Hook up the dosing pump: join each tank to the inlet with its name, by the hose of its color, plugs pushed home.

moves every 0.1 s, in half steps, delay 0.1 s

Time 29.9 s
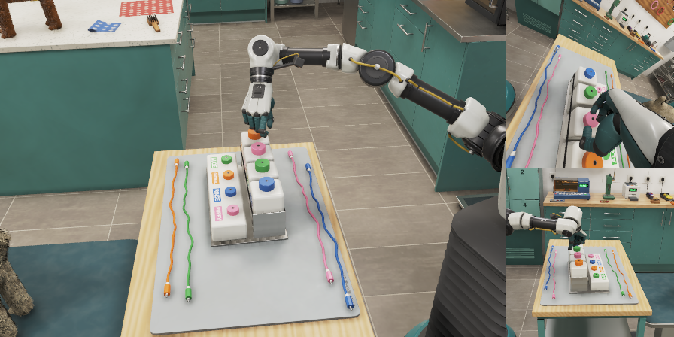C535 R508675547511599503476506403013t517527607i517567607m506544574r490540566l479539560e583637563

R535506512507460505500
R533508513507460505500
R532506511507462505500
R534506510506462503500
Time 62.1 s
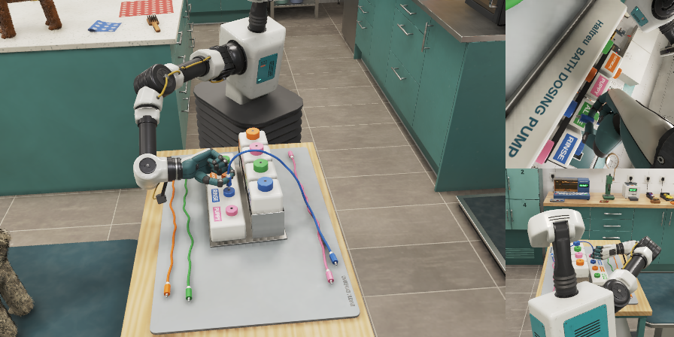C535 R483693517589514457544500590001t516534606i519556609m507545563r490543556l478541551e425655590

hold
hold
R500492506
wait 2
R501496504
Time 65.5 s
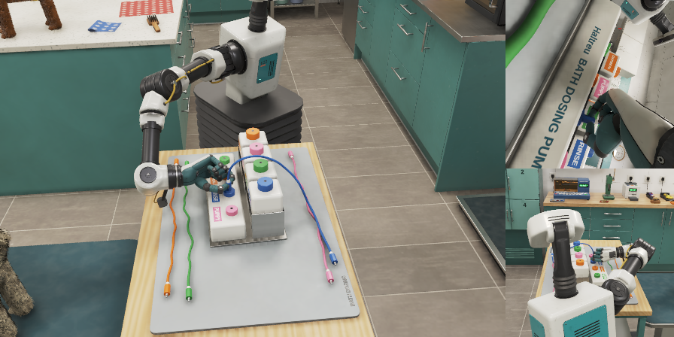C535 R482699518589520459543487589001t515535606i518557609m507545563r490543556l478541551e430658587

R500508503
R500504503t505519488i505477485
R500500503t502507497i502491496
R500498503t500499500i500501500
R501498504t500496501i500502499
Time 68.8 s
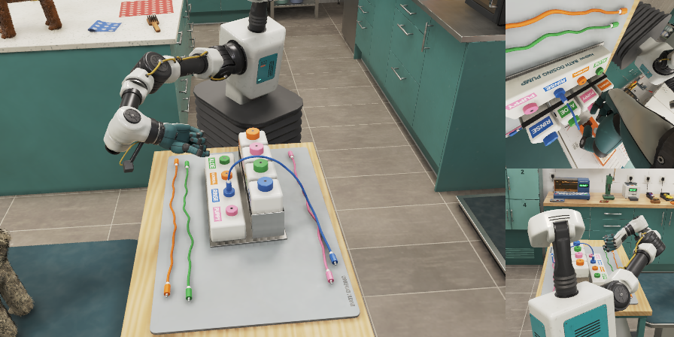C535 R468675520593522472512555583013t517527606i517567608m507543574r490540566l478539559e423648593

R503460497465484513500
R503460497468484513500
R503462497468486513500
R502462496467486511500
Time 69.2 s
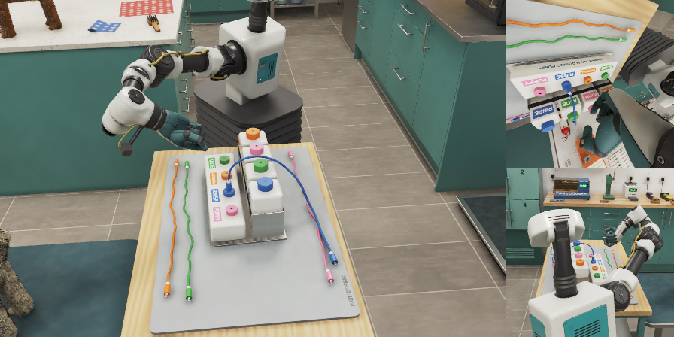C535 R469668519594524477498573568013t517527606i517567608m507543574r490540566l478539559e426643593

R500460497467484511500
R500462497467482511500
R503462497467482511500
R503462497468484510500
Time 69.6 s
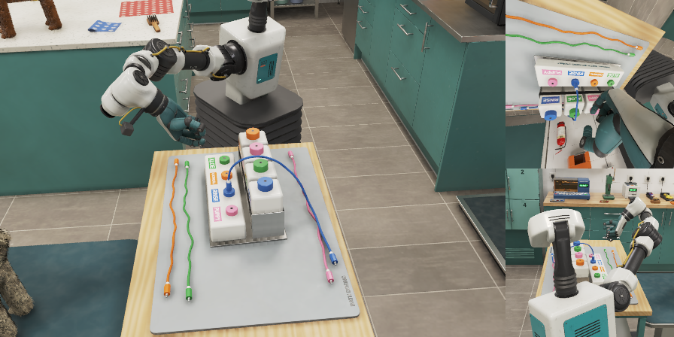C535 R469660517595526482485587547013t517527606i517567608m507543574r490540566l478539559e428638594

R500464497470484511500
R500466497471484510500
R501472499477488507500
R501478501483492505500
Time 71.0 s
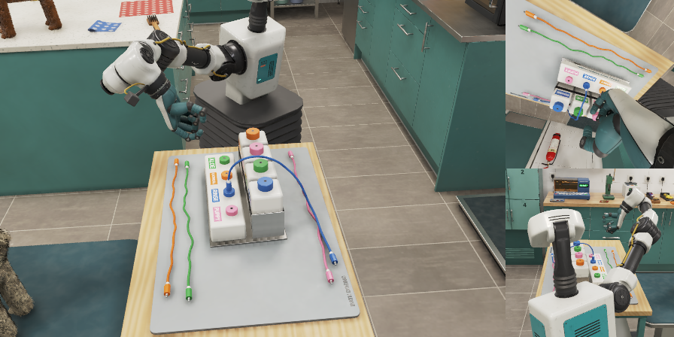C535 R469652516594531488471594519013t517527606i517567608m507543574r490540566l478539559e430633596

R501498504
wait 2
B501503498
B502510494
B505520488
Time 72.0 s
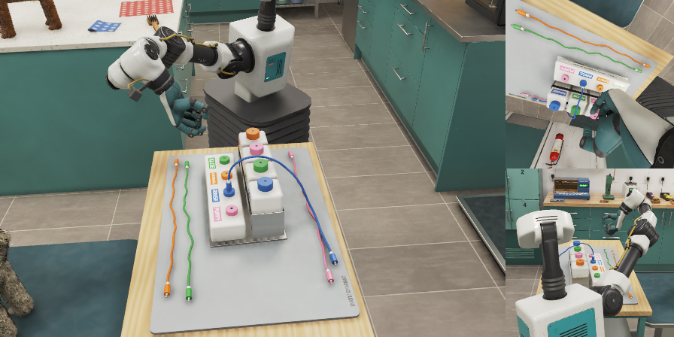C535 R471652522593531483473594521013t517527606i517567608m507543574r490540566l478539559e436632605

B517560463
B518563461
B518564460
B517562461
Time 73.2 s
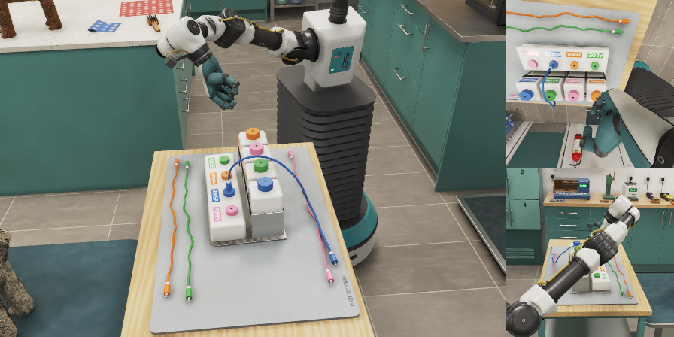C535 R488652554585531457479594528013t517527606i517567608m507543574r490540566l478539559e477633643

B506505495
B513509491
B519515487
B524520483
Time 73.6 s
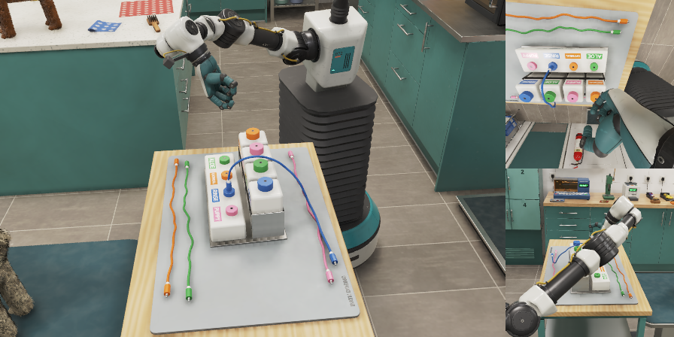C535 R487653554584531456481594528013t517527606i517567608m507543574r490540566l478539559e480633642

B529524479
B534527476
B538531472
B542534469
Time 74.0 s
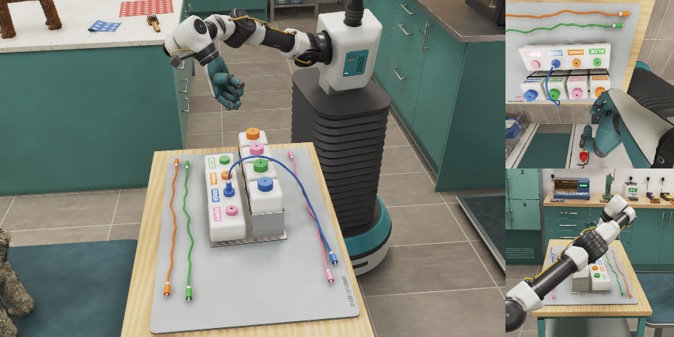C535 R491652551581531451482594529013t517527606i517567608m507543574r490540566l478539559e488632640

B545535468
B548537466
B550539464
B551539463
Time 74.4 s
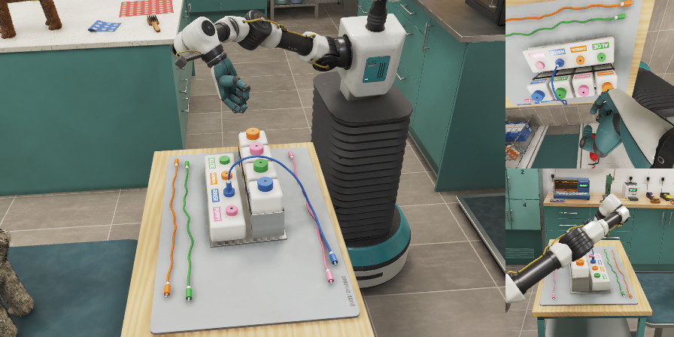C535 R495652545576531443485594531013t517527606i517567608m507543574r490540566l478539559e501632634

B551540463
B551540463
B549539465
B549538466
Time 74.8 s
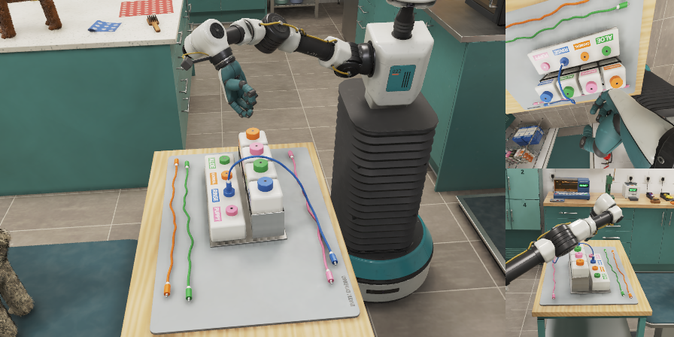C535 R499653538569531435488594532013t517527606i517567608m507543574r490540566l478539559e514633626

B546536467
B542533469
B538530472
B534527475
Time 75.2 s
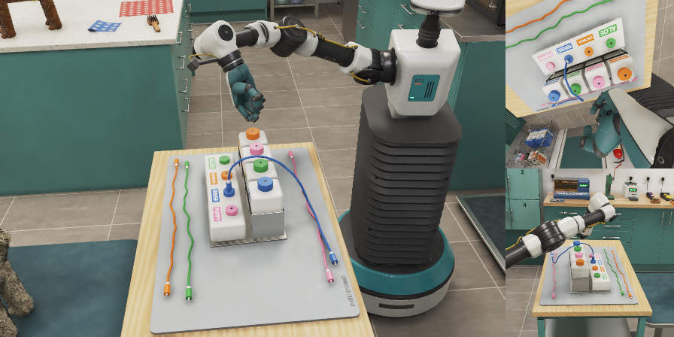C535 R502653532562531428491594534013t517527606i517567608m507543574r490540566l478539559e526633618

B530524478
B525520482
B519515487
B513510491
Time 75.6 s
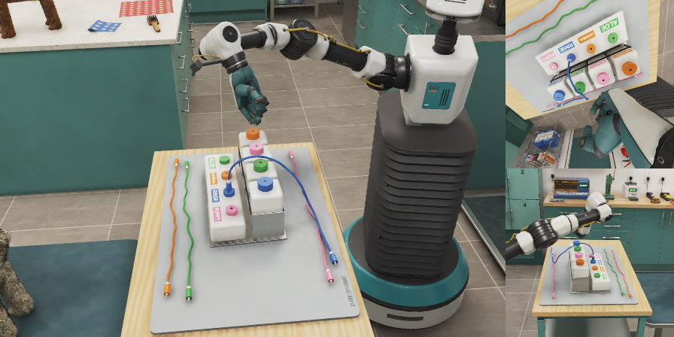C535 R504652528557531424494594534013t517527606i517567608m507543574r490540566l478539559e533633612

B507506495
B503502498
B503501498
B506502496
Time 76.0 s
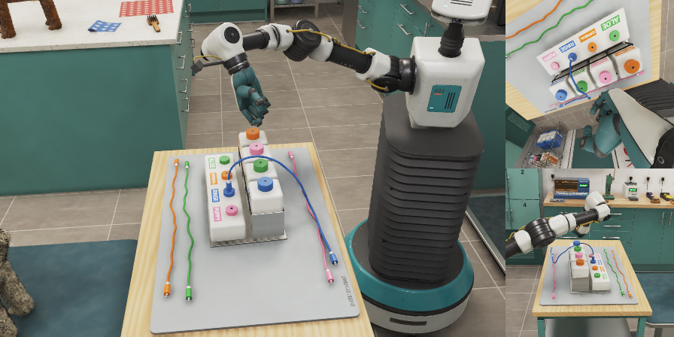C535 R504652526556531423494594534013t517527606i517567608m507543574r490540566l478539559e535633610

B509505494
B513506492
B517508489
B521509487
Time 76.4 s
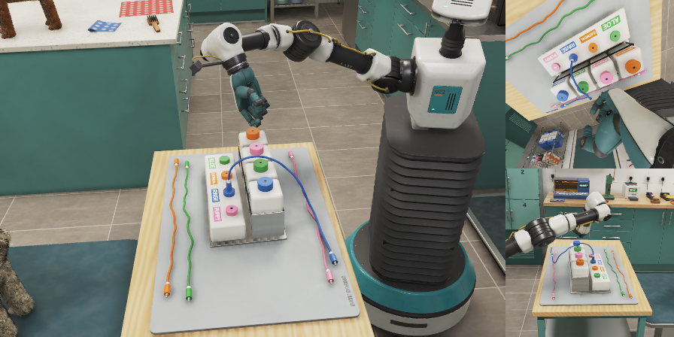C535 R503652525555531422495594534013t517527606i517567608m507543574r490540566l478539559e536633608

B524510485
B527511484
B530513482
B533514479
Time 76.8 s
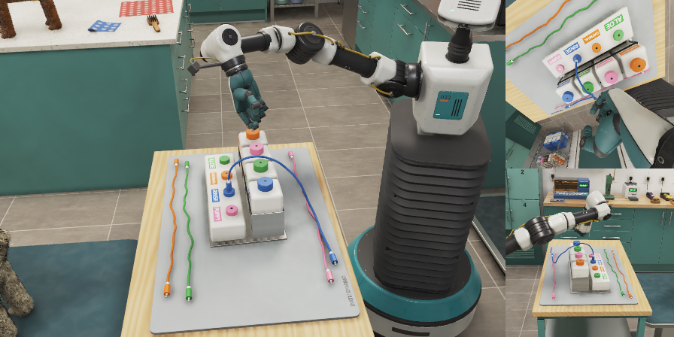C535 R501652521551531420496594534013t517527606i517567608m507543574r490540566l478539559e537633602

B535515478
B539516476
B541517475
B543518474
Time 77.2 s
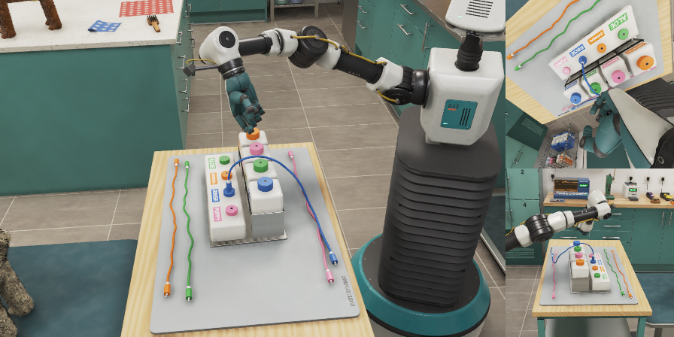C535 R498652515546531417499594534013t517527606i517567608m507543574r490540566l478539559e539633594

B545519473
B546519471
B548520470
B551521469
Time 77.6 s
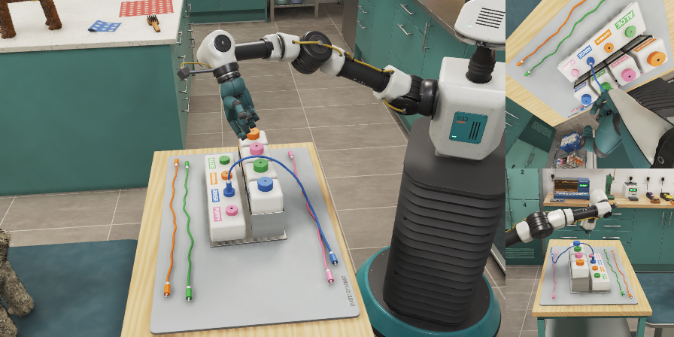C535 R493652508539531413502594535013t517527606i517567608m507543574r490540566l478539559e540633583

B551521469
B552521468
B553521467
B554522467
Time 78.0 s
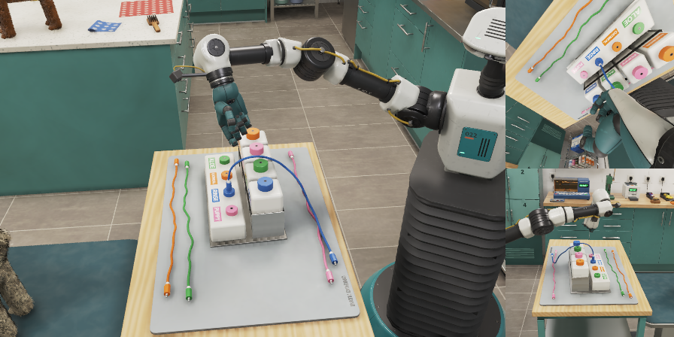C535 R486653500531531410505594534013t517527606i517567608m507543574r490540566l478539559e541633571

B554522467
B553522467
B553522467
B553522467
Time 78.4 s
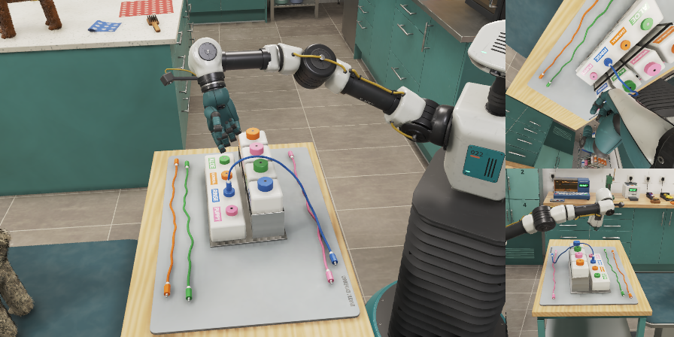C535 R479653493521531407508594534013t517527606i517567608m507543574r490540566l478539559e540633558

B553521468
B551521469
B550521470
B548520470
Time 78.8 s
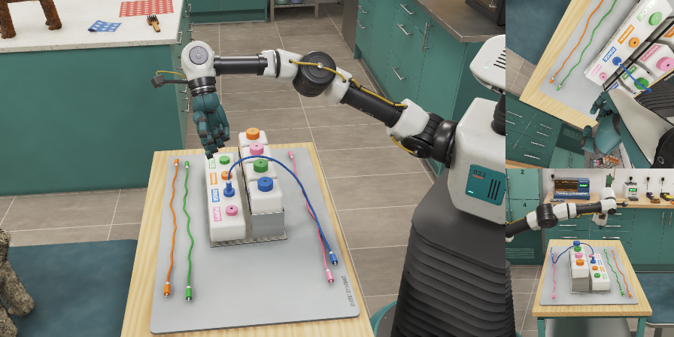C535 R471653487512531406511594533013t517527606i517567608m507543574r490540566l478539559e538633546

B547519471
B545518472
B543518474
B540517475
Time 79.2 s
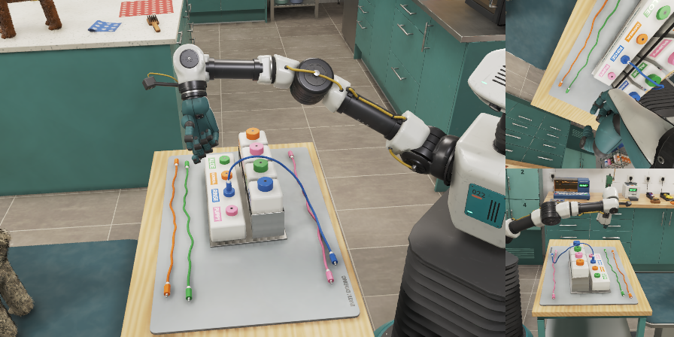C535 R463652482504531405514594531013t517527606i517567608m507543574r490540566l478539559e535633535

B538516477
B535515478
B532514480
B529512482
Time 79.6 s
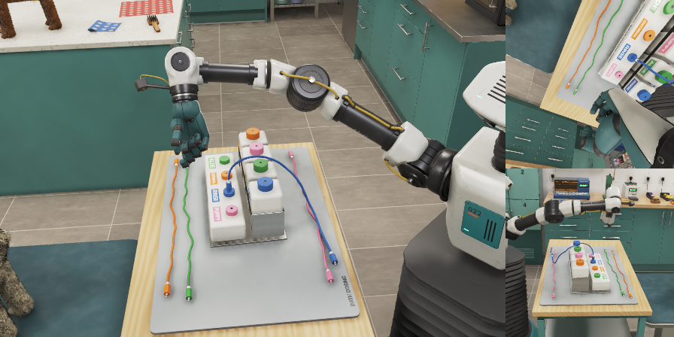C535 R457652479497531405516594530013t517527606i517567608m507543574r490540566l478539559e533633526

B526511484
B524510485
B520509487
B516507490
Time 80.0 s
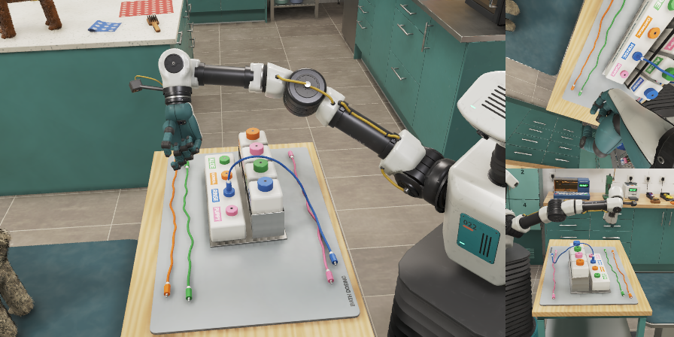C535 R452652477492531405518594529013t517527606i517567608m507543574r490540566l478539559e530633520

B513506492
B510504494
B506502496
B503501498
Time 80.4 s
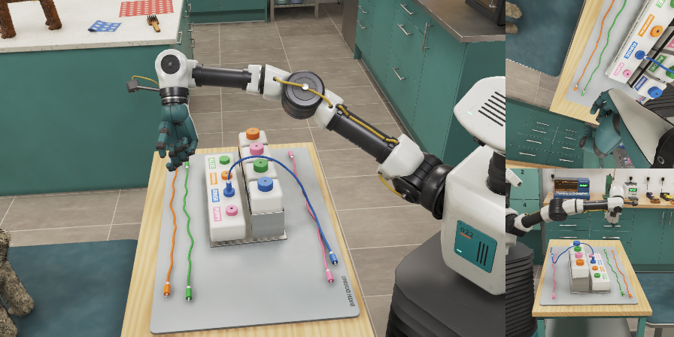C535 R449652476490531406519594529013t517527606i517567608m507543574r490540566l478539559e529633517

hold
hold
hold
hold
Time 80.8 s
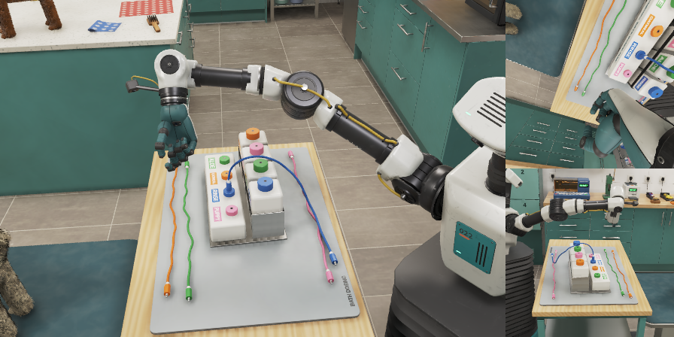C535 R449652476490531406519594529013t517527606i517567608m507543574r490540566l478539559e529633516

hold
hold
hold
R505502493504494507500
R502510487506488516500
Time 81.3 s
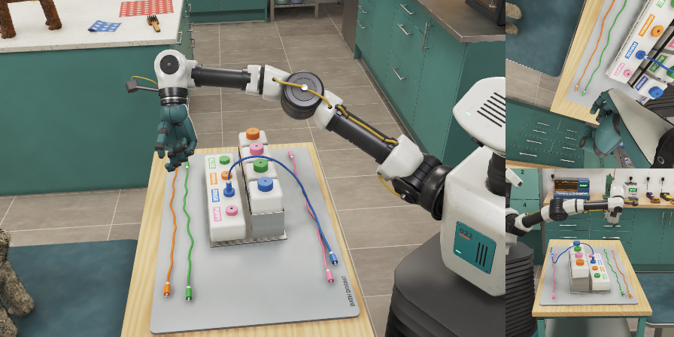C535 R449652476490531406519594529013t517527606i517567608m507543574r490540566l478539559e528633516

R502518482510482523500
R502520479513480526500
R502522479514478528500
R501522477513476526500
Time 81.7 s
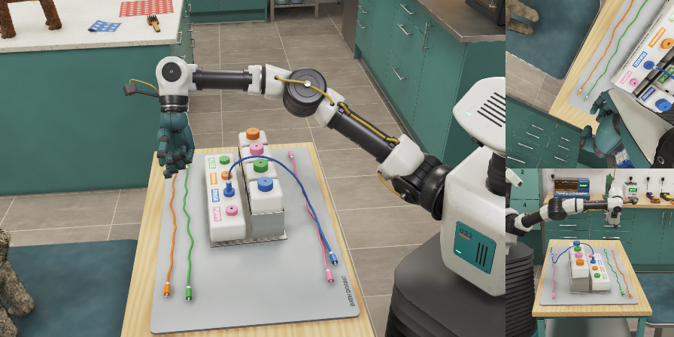C535 R449657472496536407501593536013t517527606i517567608m507543574r490540566l478539559e530631518

R501522477513476526500
R500522476513476529500
R501522477513476529500
R501524480514476528500
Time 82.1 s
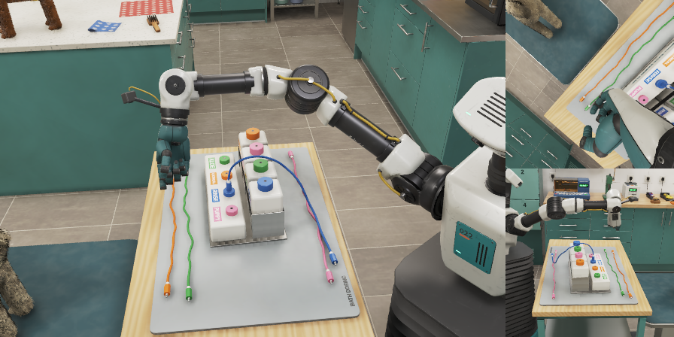C535 R448662468504544411476587543013t517527606i517567608m507543574r490540566l478539559e532630519

R500524479514478528500
R501524477513476526500
R501524477513476526500
R501524480513476526500
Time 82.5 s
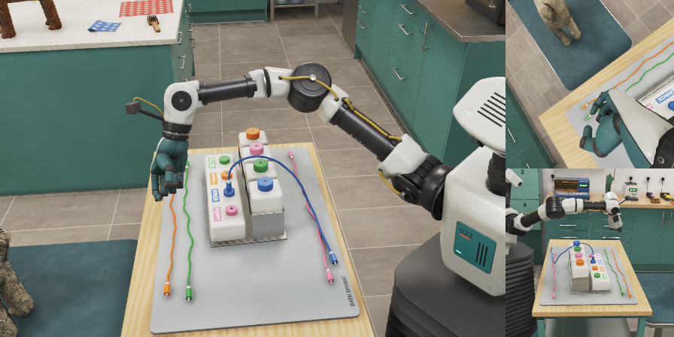C535 R448668464509554416452576544013t517527606i517567608m507543574r490540566l478539559e532629520

R501524480514476528500
R500526479514476528500
R501526477514476525500
R502526479514476525500
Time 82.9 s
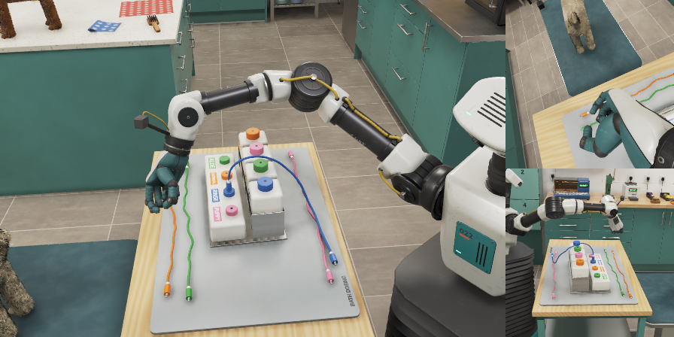C535 R447675460512564424431561540013t517527606i517567608m507543574r490540566l478539559e533629520

R501526480514474525500
R501528480514474525500
R501530480517474525500
R501532480517476525500
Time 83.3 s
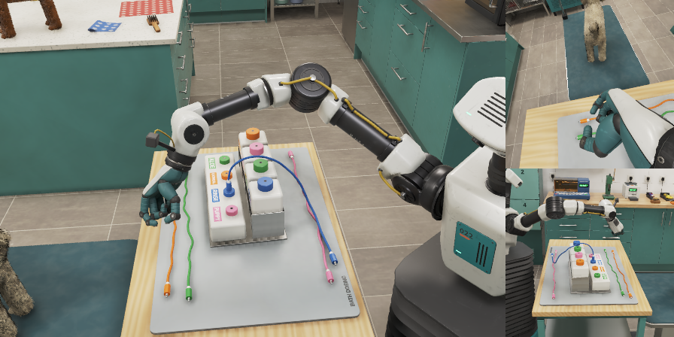C535 R447682456513574434416543531013t517527606i517567608m507543574r490540566l478539559e532629519

R502532482516476523500
R502532482516474523500
R502536482516474523500
R502540482519474524500
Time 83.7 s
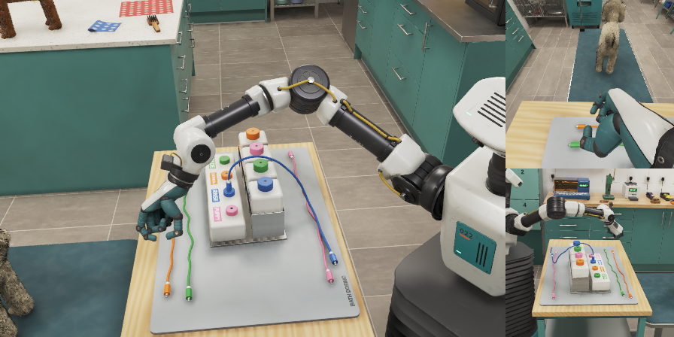C535 R447690452511583445405525519013t517527606i517567608m507543574r490540566l478539559e531630518

R501544483519476524500
R501552483517476522500
R502566485515478519500
R503576489513480515500
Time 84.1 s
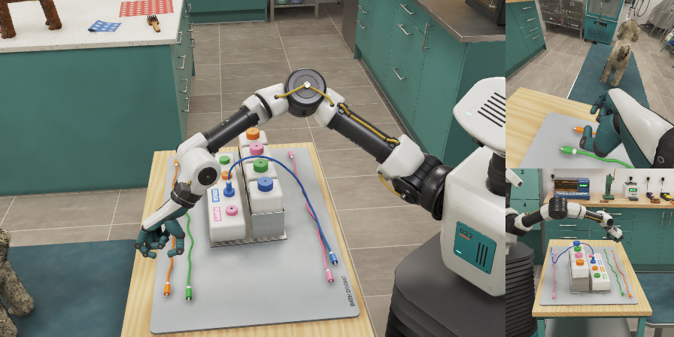C535 R446700449505591458400507503013t517527606i517567608m507543574r490540566l478539559e529631515

R503570494508488509500
R503552500
R504528502
hold
